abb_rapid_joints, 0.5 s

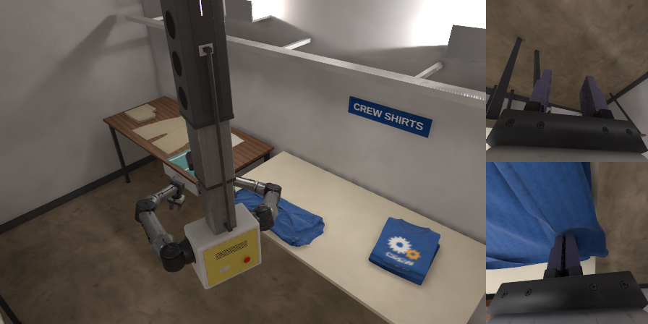R joints 63 41 -65 84 69 -94 22, 589 -287 21, 0 0 -100, -26 97 0, 2. L joints 92 8 -108 64 86 -77 11, 657 52 66, 18 16 -97, 70 67 24, 44. Torso joints 253. Base. Camera -1106 402 1529, 75 -36 -55, -47 -88 -7
T_ROB_R: MoveAbsJ [62.6,41.3,-64.9,83.7,69.1,-93.5,22.2], vmax, fine, tool0;
T_ROB_R: g_MoveTo 2.4;
T_ROB_L: MoveAbsJ [92.0,8.4,-108.2,63.9,85.7,-76.9,11.1], vmax, fine, tool0;
T_ROB_L: g_MoveTo 43.8;
Set_torso [252.7];
Set_base [0.0,0.0,0.0];

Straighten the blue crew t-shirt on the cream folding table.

T_ROB_R: MoveAbsJ [64.2,42.3,-63.1,83.2,71.8,-95.5,20.5], vmax, fine, tool0;
T_ROB_R: g_MoveTo 4.4;
Set_base [0.1,0.0,0.0];
